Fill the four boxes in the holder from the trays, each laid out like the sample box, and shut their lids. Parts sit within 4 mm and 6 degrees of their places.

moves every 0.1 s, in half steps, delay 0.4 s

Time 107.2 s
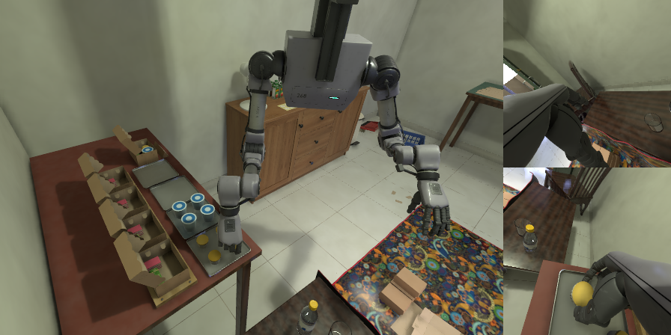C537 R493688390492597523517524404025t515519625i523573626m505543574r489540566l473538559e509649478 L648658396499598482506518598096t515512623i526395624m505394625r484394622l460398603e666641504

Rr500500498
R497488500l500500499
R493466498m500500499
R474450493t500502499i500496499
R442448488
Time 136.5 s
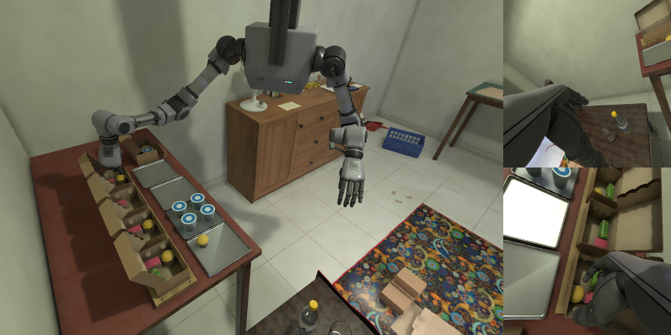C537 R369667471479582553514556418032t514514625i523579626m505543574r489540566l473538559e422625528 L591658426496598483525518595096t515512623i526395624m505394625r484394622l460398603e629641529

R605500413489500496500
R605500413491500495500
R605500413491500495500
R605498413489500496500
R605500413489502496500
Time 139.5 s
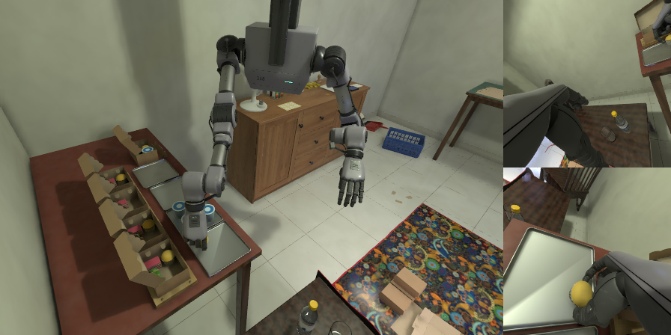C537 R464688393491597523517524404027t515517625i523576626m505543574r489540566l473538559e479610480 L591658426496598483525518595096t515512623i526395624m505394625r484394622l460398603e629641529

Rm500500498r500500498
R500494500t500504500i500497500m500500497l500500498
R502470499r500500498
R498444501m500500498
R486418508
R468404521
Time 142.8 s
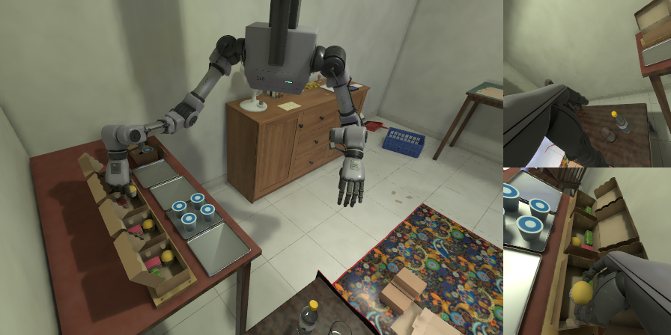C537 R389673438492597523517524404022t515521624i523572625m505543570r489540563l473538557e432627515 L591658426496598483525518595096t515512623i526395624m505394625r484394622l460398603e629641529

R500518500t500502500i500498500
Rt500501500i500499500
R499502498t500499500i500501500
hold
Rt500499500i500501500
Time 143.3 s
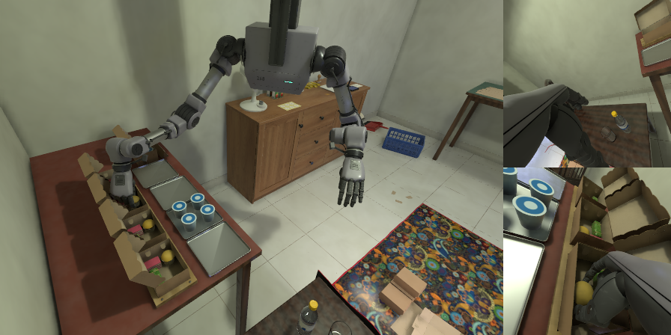C537 R389686438492597523517524404022t515521624i523572625m505543570r489540563l473538557e435627513 L591658426496598483525518595096t515512623i526395624m505394625r484394622l460398603e629641529

Rt500499500i500501500
Rt500497500i500503500
Ri500502500
Ri500502500
Rm500500502r500500502l500500501
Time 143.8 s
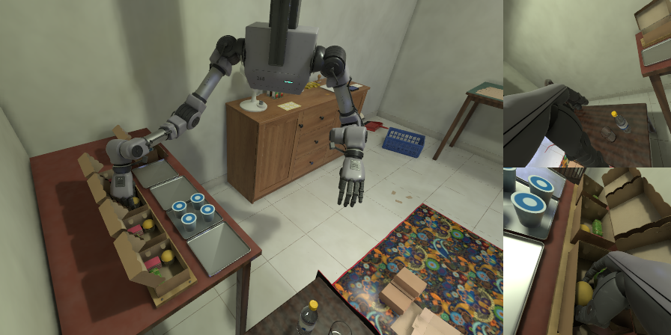C537 R388687438492597523517524404024t515519624i523573626m505543570r489540563l473538557e435627513 L591658426496598483525518595096t515512623i526395624m505394625r484394622l460398603e629641529

R500500500503500500500i500501500m500500503l500500502
R502498499511498504500m500500503r500500502
R505494493522498508500t500499500r500500502
R508492491533498512500m500500501l500500501
R508492491538496515500
R507494492531496513500
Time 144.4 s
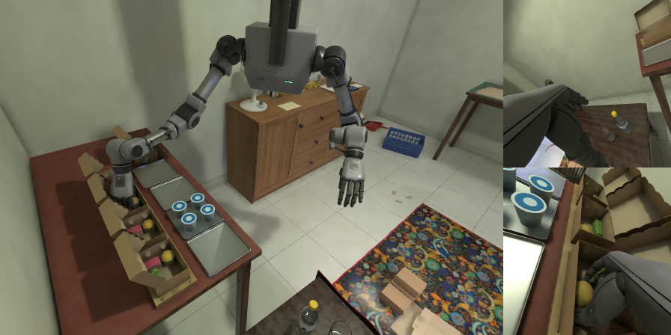C537 R388687438492597523517524405028t515517624i523576626m505543572r489540564l473538558e435627512 L591658426496598483525518595096t515512623i526395624m505394625r484394622l460398603e629641529

R505494493523498510500
R501496502514500504500
R496496508508500504500
R494500512
R494500512504500502500
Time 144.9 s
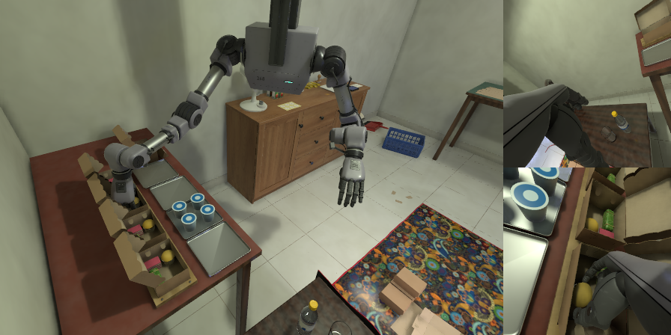C537 R389685437482586547516550415029t515516624i523576626m505543574r489540566l473538560e440617497 L591657426496598483525518595096t515512623i526395624m505394625r484394622l460398603e629641529

R494500512
R494500512503500500500
hold
R498496501
R503476495
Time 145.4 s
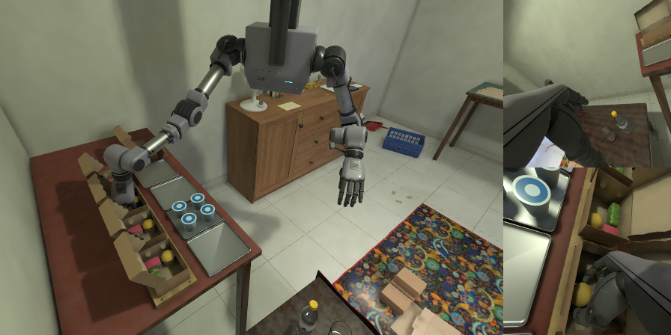C537 R389684439479582554514557419029t515516624i523577626m505543574r489540566l473538560e441614494 L591658426496598483525518595096t515512623i526395624m505394625r484394622l460398603e629641529

R507454492
R506442495
R506438498
R503452500
R503470500
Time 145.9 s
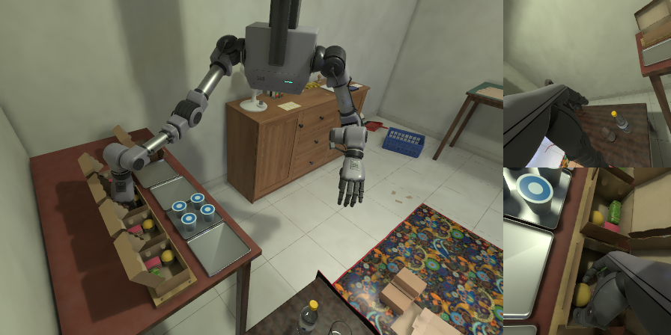C537 R388682440479581555514558420029t515516624i523577626m505543574r489540566l473538560e441616495 L591658426496598483525518595096t515512623i526395624m505394625r484394622l460398603e629641529

R501486502
hold
hold
hold
R513492507495502497500t500497500i500504500
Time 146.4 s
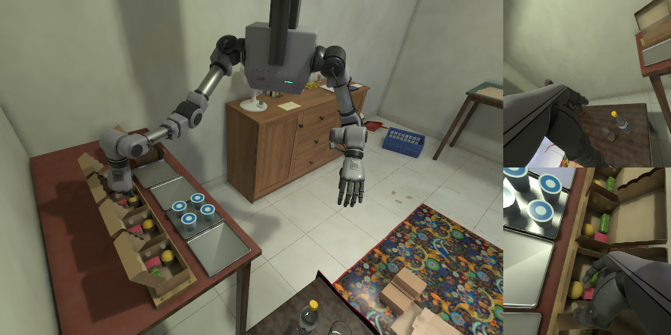C537 R390669440479581554514558419029t515516624i523577626m505543574r489540566l473538560e440618497 L591658426496598483525518595096t515512623i526395624m505394625r484394622l460398603e629641529

R531484516489504493500t500493500i501507500
R560482526480510485500t500491500i501509500
R588486529472514479500t500493500
R607498521467516475500
R616512509467516472500
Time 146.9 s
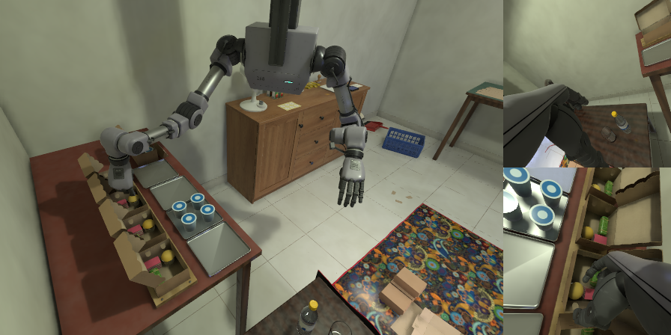C537 R391668440481583553514555418032t515514624i523579626m505543574r489540566l473538560e440619498 L591657426496598483525518595096t515512623i526395624m505394625r484394622l460398603e629641529

R621520500467516472500i500501500
R620524496469516474500
R620528496467516472500
R613530496469514474500
R597530496472512479500
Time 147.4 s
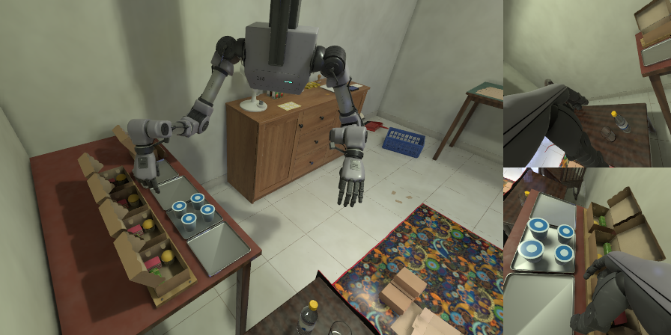C537 R417667444502595530511529405044t515506624i524586626m505543574r489540566l473538560e443637520 L591658426496598483525518595096t515512623i526395624m505394625r484394622l460398603e629641529

R579528496478510482500
R552524497486508489500
R526520500492504493500
R510512500
hold
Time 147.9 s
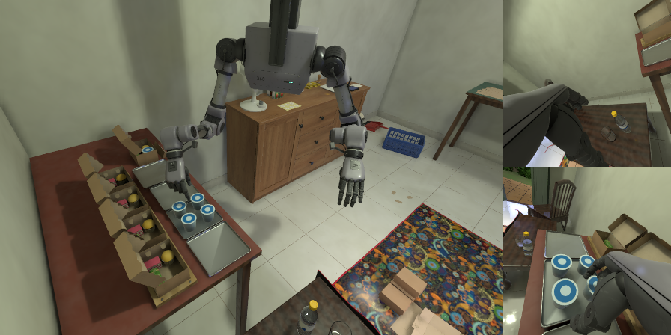C537 R447674442524597502502501400044t515506624i524587626m505543574r489540566l473538560e460648536 L591658426496598483525518595096t515512623i526395624m505394625r484394622l460398603e629641529

hold
hold
R500518500
R500534500t500501500i500498500
R503536500t500505500i499495500
R501526502498500501500t500508500i499492500
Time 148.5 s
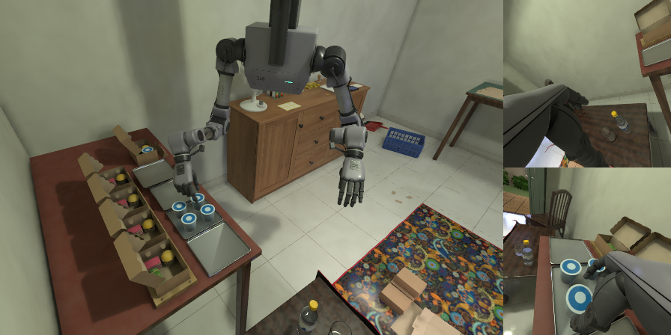C537 R452678442529596496500496400044t515506624i524587626m505543574r489540566l473538560e467650541 L591658426496598483525518595096t515512623i526395624m505394625r484394622l460398603e629641529

R500514500t500511500i499490500
Rt500501500i500498500
Rt501503500i500495499m500500498r500500498l500500498
Rm500500497r500500497
Rt500505500i499495500m500500497r500500497l500500497
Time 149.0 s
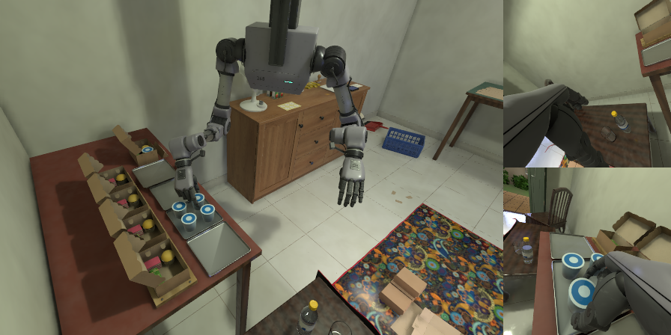C537 R452684442528596496500496400037t515510624i524582626m505543574r489540566l473538560e468650542 L591658426496598483525518595096t515512623i526395624m505394625r484394622l460398603e629641529

Rt500506500i500495500m500500497r500500497
Ri500494500m500500497r500500497l500500498
Rm500500497l500500498
Rm500500497r500501498l500501498
hold
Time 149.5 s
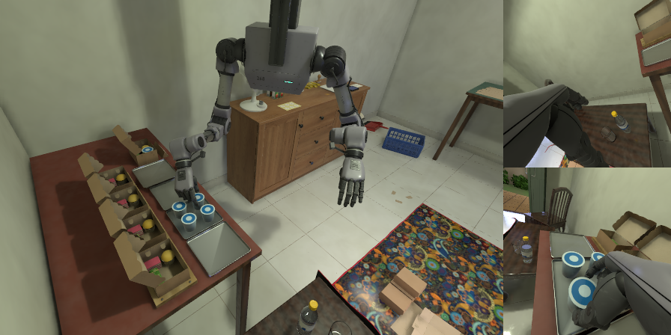C537 R452685442528596496500496400032t515514624i523577625m505543571r489540563l473538557e468650542 L591658426496598483525518595096t515512623i526395624m505394625r484394622l460398603e629641529

R498496501
R495478504
R485460507
R453456518
R420462534
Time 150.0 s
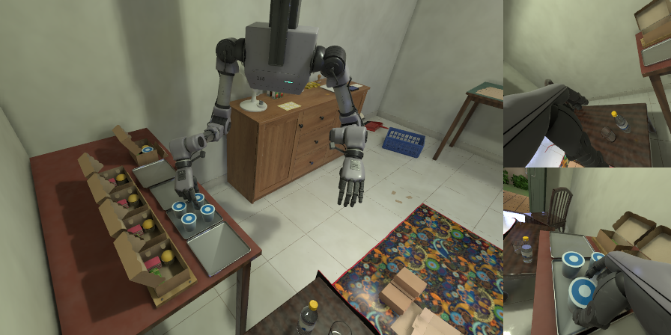C537 R452685442528596496500496400031t515514624i523577626m505543567r488541560l473539554e468650542 L591658426496598483525518595096t515512623i526395624m505394625r484394622l460398603e629641529

R396466546
R385466552
R385466552
R383466553
R381464553
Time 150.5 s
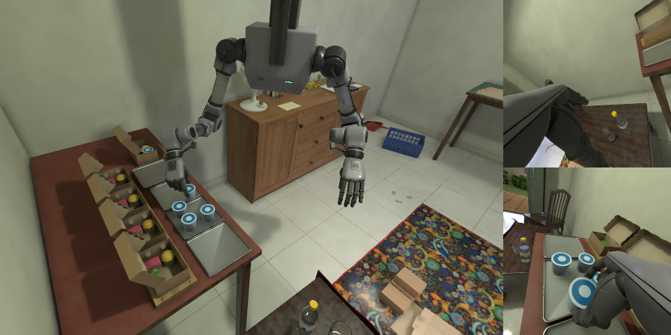C537 R440676447528596496500496400031t514514625i523577626m505543566r488541560l473539554e456648546 L591657426495598483525518595096t515512623i526395624m505394625r484394622l460398603e629641529

R384466550
R382466549
R381470544
R375480526500502500500
R374494504
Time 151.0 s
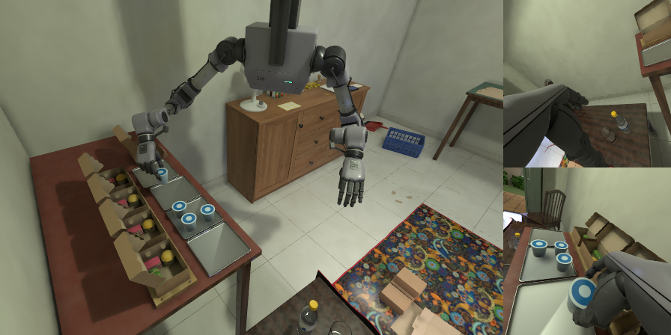C537 R410667461528596496500496400031t514514625i523577626m505543566r488541560l473539554e419627565 L591658426495598483525518595096t515512623i526395624m505394625r484394622l460398603e630641529

R395508482
R422520470
R453520471
R475514479
R491508489
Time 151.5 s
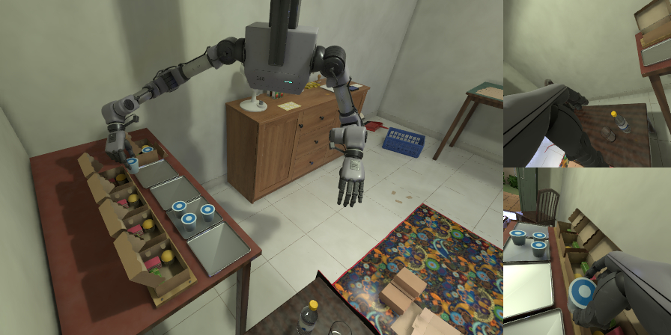C537 R378662468528596495499495400031t514514625i523577626m505543566r488541560l473539554e404606566 L591658426496598483525518595096t515512623i526395624m505394625r484394622l460398603e629641529

R499504496
hold
Rt502506499m500501500r500501499l500501499
hold
R500500500
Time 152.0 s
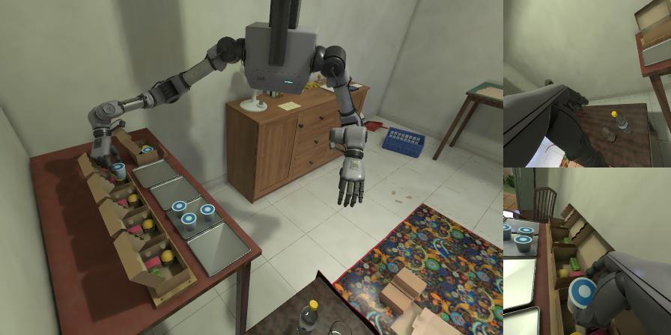C537 R368665463528596495499495400031t514514625i523577626m505543566r488541560l473539554e407613548 L591658426496598483525518595096t515512623i526395624m505394625r484394622l460398603e629641529

R500502500
R500520500
R500540497
R502558499
R500564500
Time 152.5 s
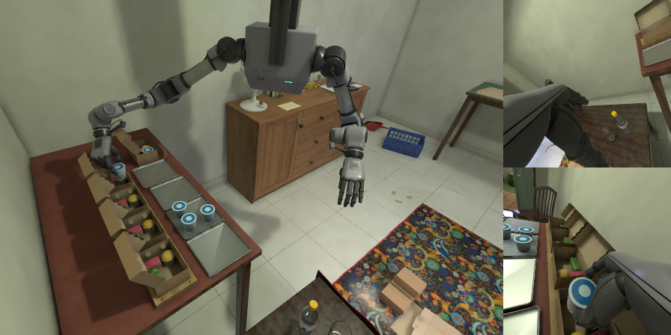C537 R368666463528596495499496400032t515514624i523577626m505544566r488542559l472540553e408614548 L591658426496598483525518595096t515512623i526395624m505394625r484394622l460398603e629641529

R498556501
R499542498
R499526498
R500516500500498500500t500505500i500495499
R500508500t500502500i500498500
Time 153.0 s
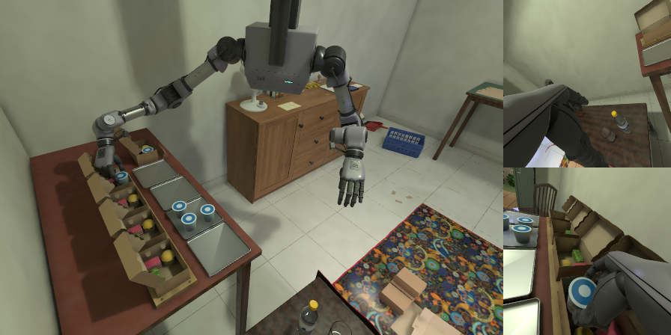C537 R368678463529596495499496400032t515514624i523577626m505544566r488542559l472540553e411617543 L591658426496598483525518595096t515512623i526395624m505394625r484394622l460398603e629641529

Rt500499500i500501500
hold
Rt500499500i500501500
Rt500499500i500501500
Rt500497500i500503500
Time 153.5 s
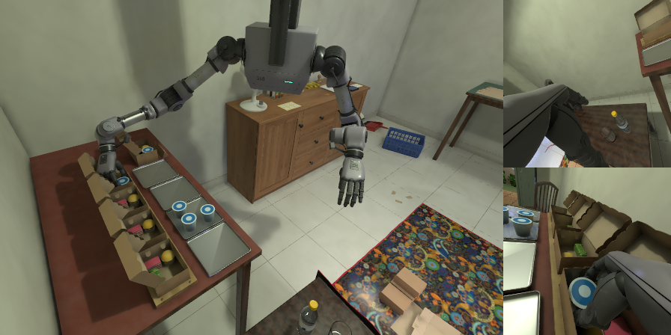C537 R368684462529596496500496400032t515514624i523577626m505544566r488542559l472540553e413618538 L591658426496598483525518595096t515512623i526395624m505394625r484394622l460398603e629641529

Rt500496500i500504500
Rt500498500m500500503r500499502l500499502
Rm500499505r500499505l500499504
Rm500499505r500499505l500499504
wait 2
R498480501500502500500
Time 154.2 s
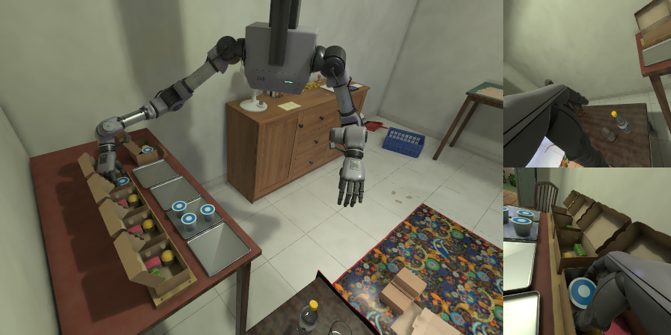C537 R368684462529596496500496400039t515509624i524582626m505544567r488542559l473539554e413618538 L591658426496598483525518595096t515512623i526395624m505394625r484394622l460398603e629641529

R500460500
R504452499
R518456493m500500501r500499501l500499501
R546470481m500500502
R573482469t500498500i500502500r500500502l500500501
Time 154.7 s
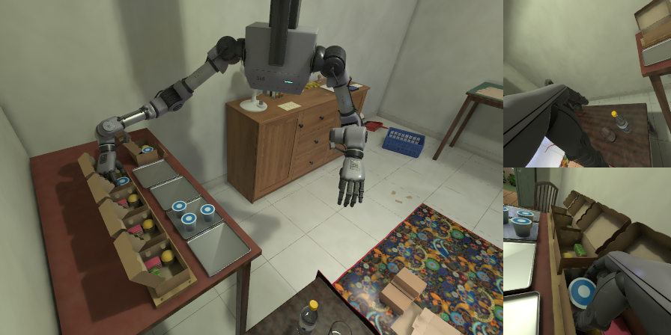C537 R368682462529596496499496400038t515509624i524582626m505543572r489541564l473538558e412618539 L591658426496598483525518595096t515512623i526395624m505394625r484394622l460398603e629641529

R594490460t500496500i500504500r500500501l500500501
R601488457
R589490461
R571492471
R548494479
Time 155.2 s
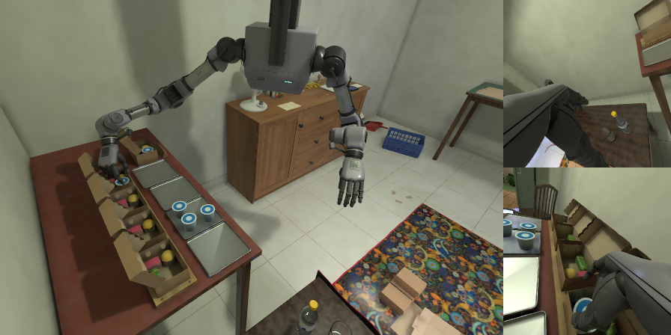C537 R377673459528596496499496400039t515509624i524583626m505543574r489540565l473538559e412620548 L591658426496598483525518595096t515512623i526395624m505394625r484394622l460398603e629641529

R528496487
R513498494
hold
hold
hold
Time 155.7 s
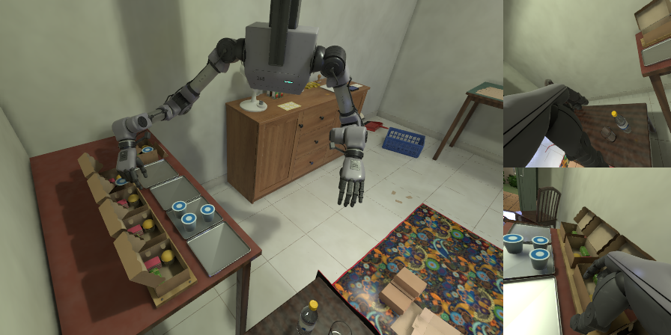C537 R398670450528596495499496400044t515506624i524586626m505543574r489540566l473538559e420628548 L591658426496598483525518595096t515512623i526395624m505394625r484394622l460398603e629641529

B503503500
B509509500
B514515500
B513513500
hold
hold
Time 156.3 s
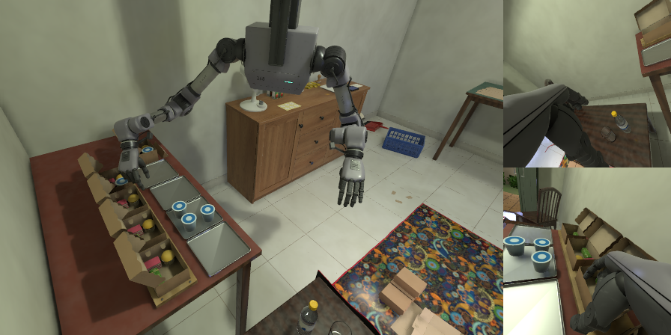C537 R400670449528596496499496400044t515506624i524586626m505543574r489540566l473538559e421629548 L591658426496598483525518595096t515512623i526395624m505394625r484394622l460398603e630641528

hold
hold
hold
hold
hold
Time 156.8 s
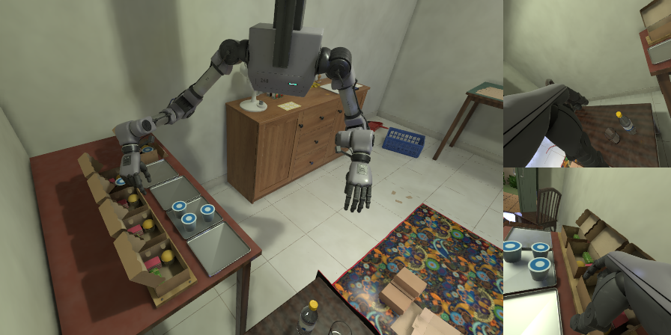C537 R403670443528596496499496400044t515506624i524586626m505543574r489540566l473538559e424629542 L595658420495598483525518595096t515512623i526395624m505394625r484394622l460398603e633641523

hold
hold
R522504490
R548506479
R577510468
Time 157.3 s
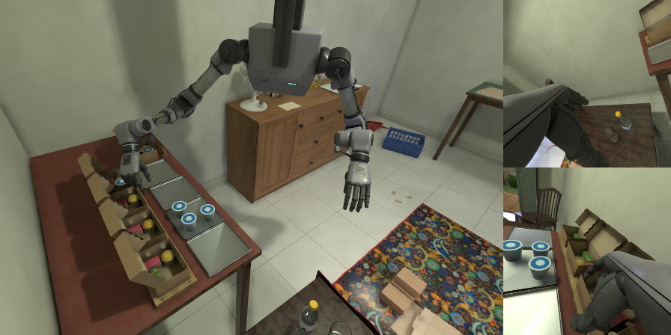C537 R403670443528596496499496400044t515506624i524586626m505543574r489540566l473538559e424629542 L595658420496598483525518595096t515512623i526395624m505394625r484394622l460398603e633641523

R592514461
R597516461
R594516460
R580516466
R563516473
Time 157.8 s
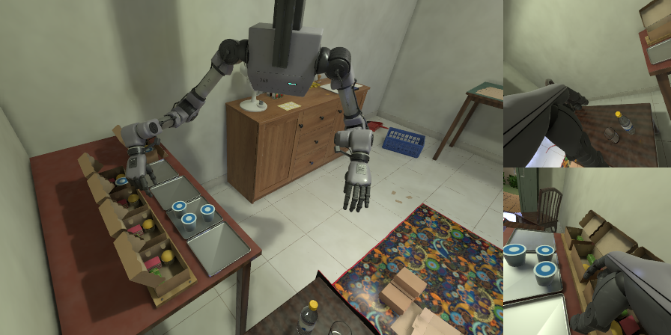C537 R412671439529596495499496400044t515506624i524586626m505543574r489540566l473538559e430634539 L595658420496598483525518595096t515512623i526395624m505394625r484394622l460398603e633641523

R539518484
R519516492
R507510497
hold
hold
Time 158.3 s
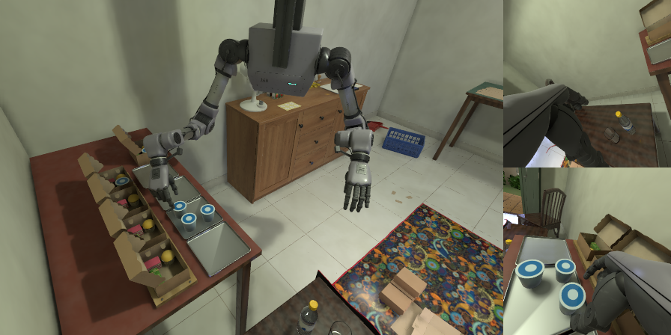C537 R434676430529596495499496400044t515506624i524586626m505543574r489540566l473538559e450644530 L595657420496598483525518595096t515512623i526395624m505394625r484394622l460398603e633641523

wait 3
R498500501
hold
R498500501
hold
hold
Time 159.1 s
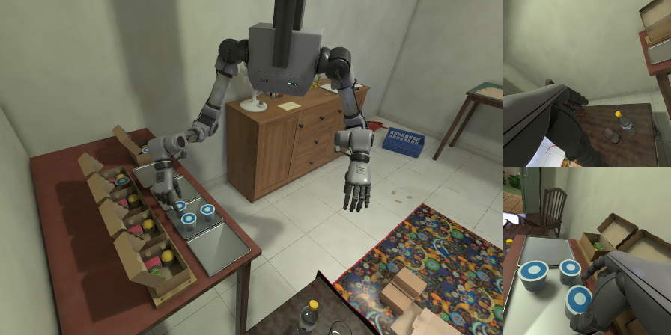C537 R437678429529596495499496400044t515506624i524586626m505543574r489540566l473538559e453644529 L595658420496598483525518595096t515512623i526395624m505394625r484394622l460398603e633641523

R501518502
R500532503t500502500
R501534504t500506500i499496500
R501524502t500509500i499493500
R500514500t500510500i499490500
Rt500499500i500499500
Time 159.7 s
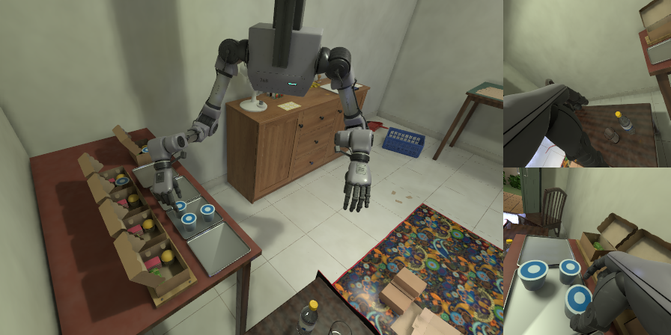C537 R436679429528596495499496400044t515506624i524586626m505543574r489540566l473538559e453645529 L595658420496598483525518595096t515512623i526395624m505394625r484394622l460398603e633641523

Rt501502500i500497499m500500499r500500499l500500499
Rm500500497r500500497l500500497
Rt500505500i499495500
Rt500506500i500495500m500500497r500500497l500500498
Ri500494500m500500497r500500497l500500498
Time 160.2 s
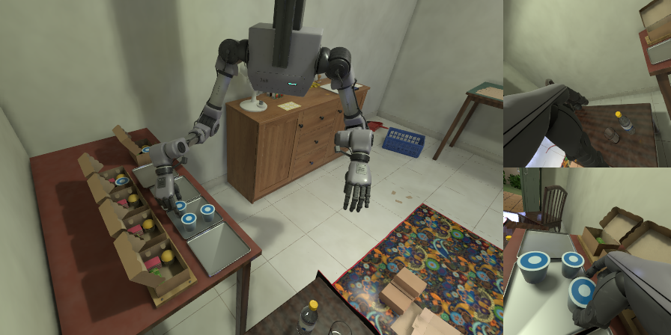C537 R437685429529596495499496400033t515514624i523580626m505543574r489540566l473538559e455645529 L595658420496598483525518595096t515512623i526395624m505394625r484394622l460398603e633641523

Rt500506499i499493499m500500497
Rm500500497r500501498l500501498
Rm500501498
R500496500t501506500r500501499
R500478500
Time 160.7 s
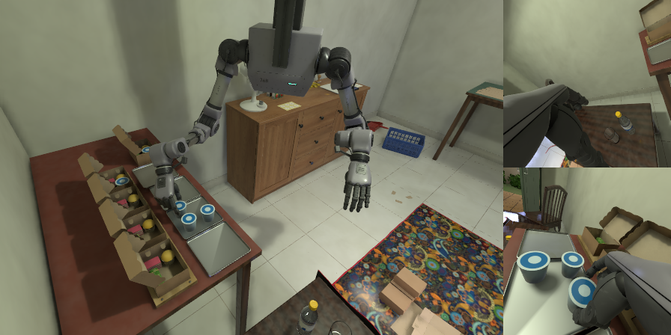C537 R437685429529596495499496400031t515515625i523579626m505543570r489540562l473538556e455645529 L595658420496598483525518595096t515512623i526395624m505394625r484394622l460398603e633641523

R497460500
R490452500
R479450506
R453444518
R425442527
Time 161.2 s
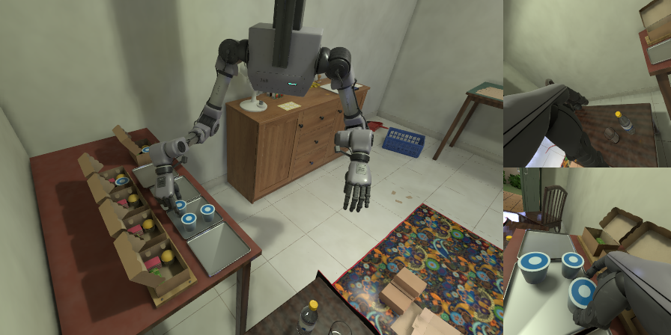C537 R437683429529596496499496400032t514514624i523578626m505544567r488541559l473538554e454645530 L595658420496598483525518595096t515512623i526395624m505394625r484394622l460398603e633641523

R403444532
R396452527
R391468508
R395486487
R413504472
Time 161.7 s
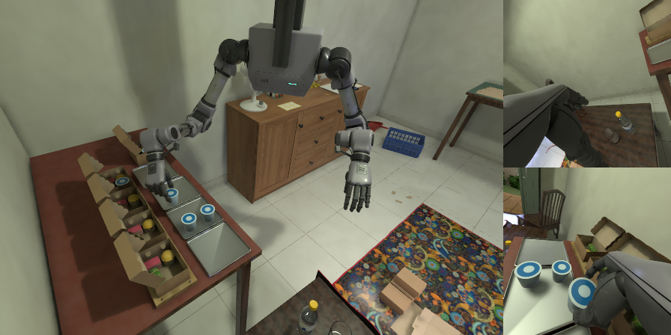C537 R427669433528596495499496400032t514514625i523578626m505544567r488541559l473538554e442640533 L595657420495598483525518595096t515512623i526395624m505394625r484394622l460398603e633641523

R436514469
R461516475t502507499i499495499l500501499
R478512482
R490506490
hold
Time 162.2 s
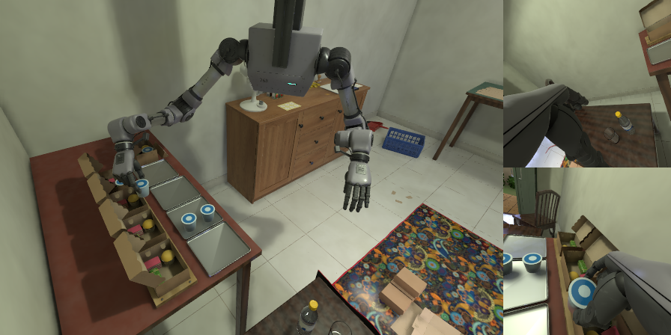C537 R400663433529596495499496400032t514514625i523578626m505544567r488541559l473538554e425627530 L595658420495598483525518595096t515512623i526395624m505394625r484394622l460398603e633641523

hold
hold
R500520500
R497544500
R498560501
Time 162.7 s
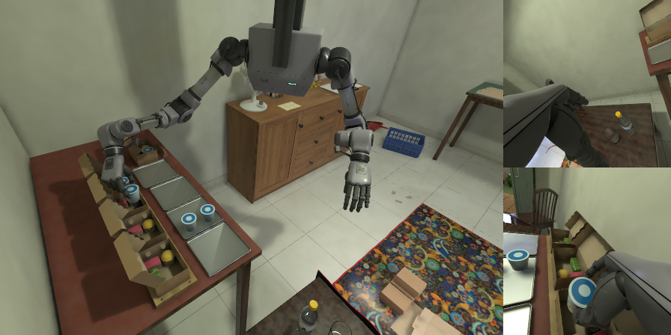C537 R394665429529596496499496400031t515515624i523578625m505544567r488541559l472539553e425625522 L595658420496598483525518595096t515512623i526395624m505394625r484394622l460398603e633641523

R500564500
R500554500
R499542498
R497526500
R500518500t501504500i500495500
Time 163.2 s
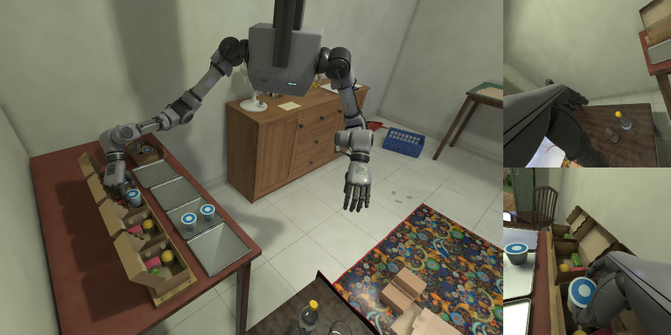C537 R394673430529596496499496400031t515515624i523578625m505544567r488541559l472539553e427626520 L595658420496598483525518595096t515512623i526395624m505394625r484394622l460398603e633641523

R500508500t500501500i500498500
Rt500499500i500501500
hold
Rt500499500i500501500
Ri500501500
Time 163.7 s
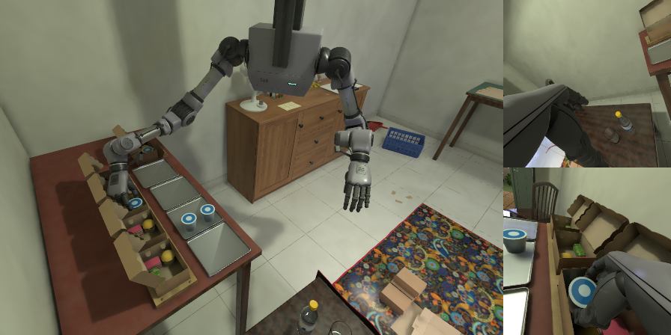C537 R394683429529596495499496400032t515515624i523579625m505544567r488541559l472539553e429626517 L595658420496598483525518595096t515512623i526395624m505394625r484394622l460398603e633641523

Rt500497500i500503500
hold
Rt500497500m500499503r500499503l500499502
Rm500499505r500499504l500499504
Rm500500505r500499505l500499504
Rm500500504l500499504
Rr500500502
Rm500500502r500500501
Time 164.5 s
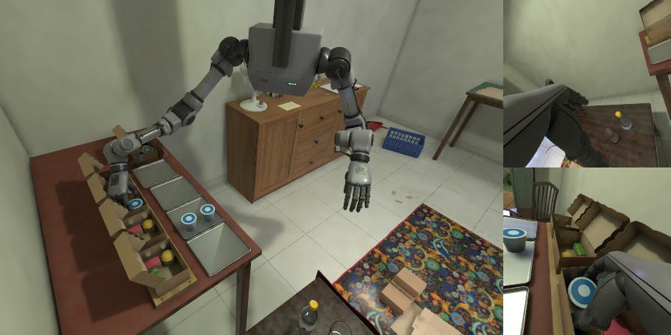C537 R394684429528596495499496400038t515510624i524583625m505544568r489541561l473539554e430626517 L595658420496598483525518595096t515512623i526395624m505394625r484394622l460398603e633641523

Rr500500501l500500501
R500496500
R502476499
R503454500
R512444508
R527448517
R566460521
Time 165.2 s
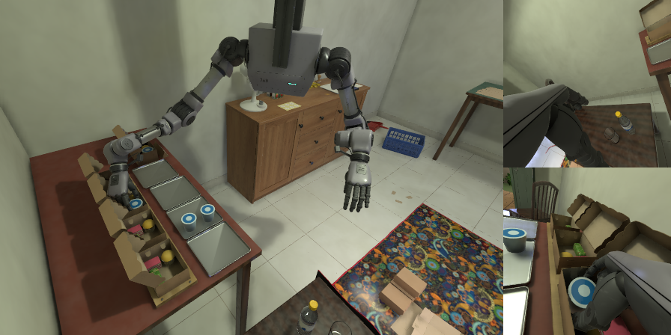C537 R394683429529596495499496400039t515509624i524583625m505544574r489540566l473538559e429626517 L595658420496598483525518595096t515512623i526395624m505394625r484394622l460398603e633641523

R603474520t500498500i500502500
R627492508t500496500i500504500
R633506493
R637512482t500498500
R635514479500498500500
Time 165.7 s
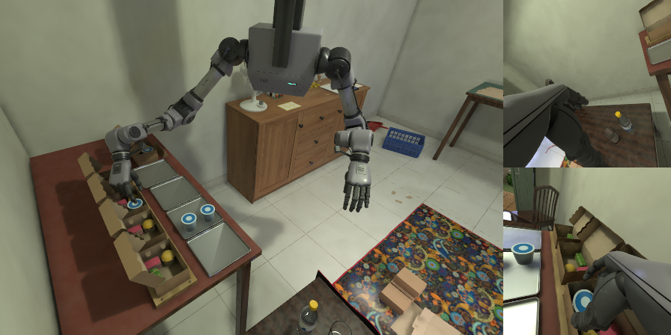C537 R400671432528596495499496400039t515509624i524583625m505544574r489540566l473538560e428630527 L594658420495598483525518595096t515512623i526395624m505394625r484394622l460398603e633641523

R632516479
R630516480
R617518483
R596520485
R564522490
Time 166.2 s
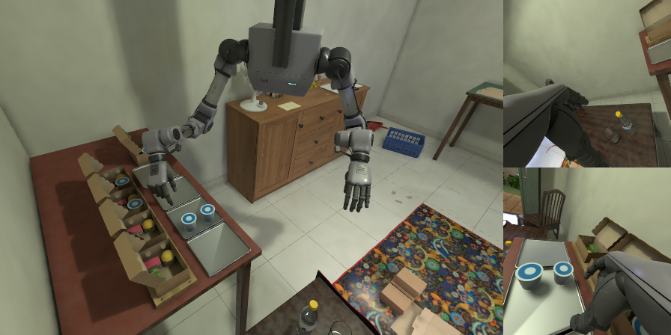C537 R435672430528596495499495400045t515506624i524587625m505544574r489540566l473538560e450644530 L595658420496598483525518595096t515512623i526395624m505394625r484394622l460398603e633641523

R535518495
R513510500
R503504500
hold
hold
